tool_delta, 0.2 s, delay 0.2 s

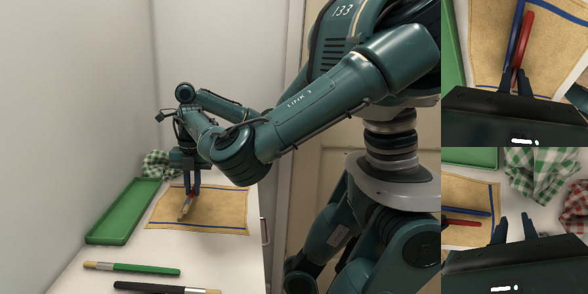R -108 343 927, 1 100 0, -26 0 97, 30. L -78 377 740, 0 100 -1, 99 0 -11, 14. Base. Camera 1208, 0 32 95, 100 0 0

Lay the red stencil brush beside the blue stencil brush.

R501511499500500527500 L509500515500500500496 B500500500
